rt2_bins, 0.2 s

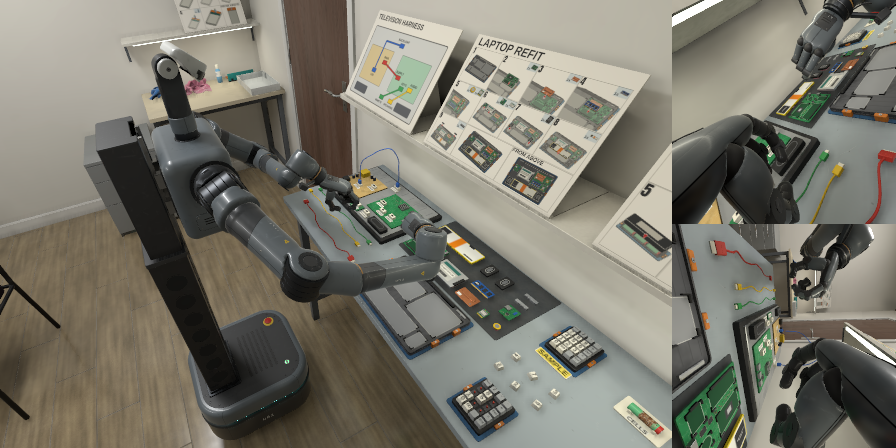R 607 -338 117, 71 30 -64, -23 96 19, 8, tips 17 29 108, 25 64 109, 6 44 75, -13 41 66. L 460 -108 111, 10 -14 -99, -88 45 -15, 11, tips 17 -27 107, 26 -66 109, 6 -44 75, -13 -41 66. Base. Camera -11 -1042 877, 33 71 -62, 89 -46 -6

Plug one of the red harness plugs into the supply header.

0 128 128 128 128 128 128 234 128 128 128 128 128 128 128 128 128 128 128 128 117 117 122 115 139 150 225 128 128 128 128 128 128 128 128 128 128 128 128 128 128 128
